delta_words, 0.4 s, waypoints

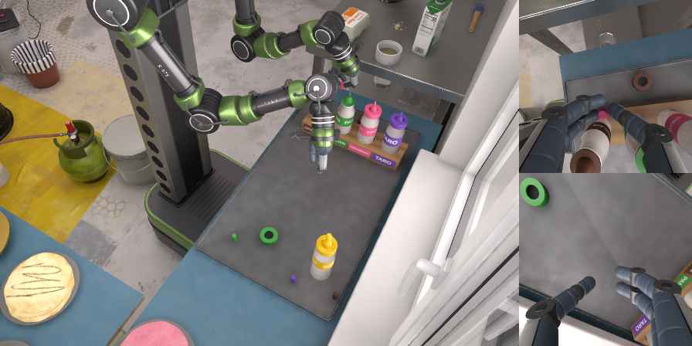R 162 976 781, 0 100 1, -9 -1 100, 25, tips 0 -22 145, 12 20 147, -12 20 147. L 271 958 1107, 13 94 33, 70 14 -69, 5, tips 0 11 146, 12 -8 145, -12 -14 147. Base. Camera 1137, -1 79 61, 100 1 0

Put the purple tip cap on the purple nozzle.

R left 47 down 29 near 111 cw 8 open 2t500499500i500500500m500500500 L right 50 up 61 near 93 cw 7 close 1t500500499i500498501m500502499 B500500500
